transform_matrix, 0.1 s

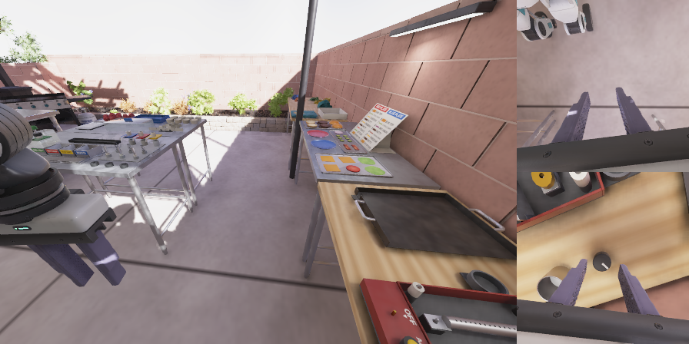R 270 -768 914, 0 1 -100, 79 -62 0, 56. L 331 270 1064, 0 0 -100, 0 100 0, 47. Base. Camera 160 -3 1378, 85 -3 -52, -3 -100 0
right matrix: 0.618 0.786 0.000 0.270 0.786 -0.618 0.006 -0.768 0.004 -0.004 -1.000 0.914; gripper: 0.056
left matrix: -1.000 -0.001 0.003 0.331 -0.001 1.000 0.002 0.270 -0.003 0.002 -1.000 1.064; gripper: 0.047
base: 0.000 0.000 0.000

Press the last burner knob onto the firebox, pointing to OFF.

right matrix: 0.618 0.786 0.000 0.268 0.786 -0.618 0.005 -0.767 0.004 -0.003 -1.000 0.891
left matrix: -1.000 0.000 0.005 0.331 0.000 1.000 0.004 0.270 -0.005 0.004 -1.000 1.064
